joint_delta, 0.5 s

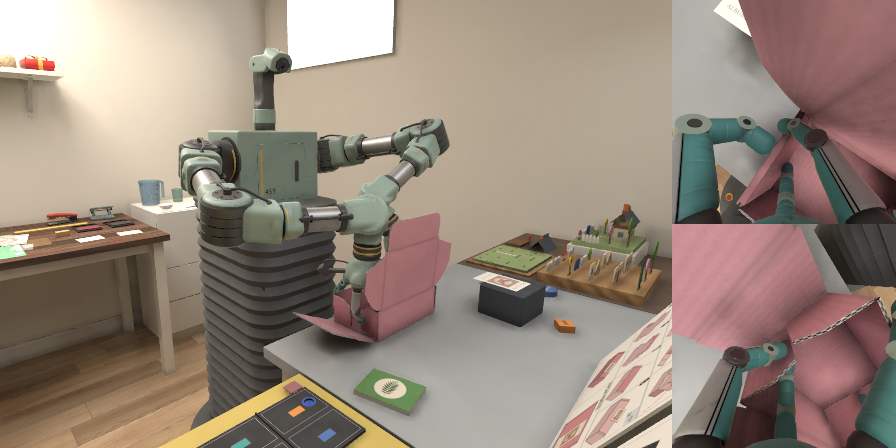R joints 77 23 -87 93 -131 107 108, 488 -71 834, -8 3 -100, -30 95 5, 67, tips 0 -4 143, 96 55 128, -6 8 144. L joints 103 15 -123 115 -147 103 46, 508 138 880, 45 36 -82, 84 -49 24, 49, tips 0 0 147, 17 -9 108, -71 -35 149. Torso joints 335. Base. Camera 1033 -678 1236, -70 67 -22, 69 72 1

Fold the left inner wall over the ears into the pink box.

R495498496492499495495485t500504498i502501497m505491496 L525506443563447417379501t500502501i500500500m502497500 B500500500
